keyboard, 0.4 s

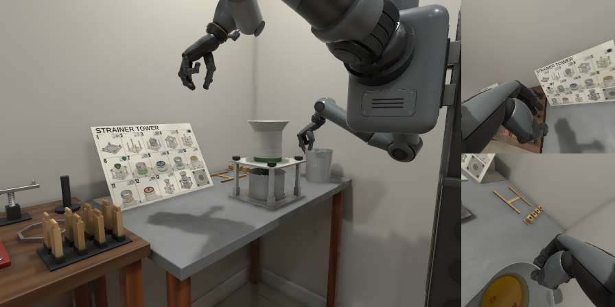R 360 176 1235, 12 99 -9, -73 15 66, 0, tips 17 39 123, 24 52 125, 6 51 124, -13 41 58. L -94 -82 806, 1 100 -2, 99 -1 -17, 26, tips 17 -25 123, 25 -67 125, 6 -68 124, -13 -40 66. Base. Camera 312, 0 15 99, 100 0 0

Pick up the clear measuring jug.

R> a13 s16 q15 ring 0 1 -2
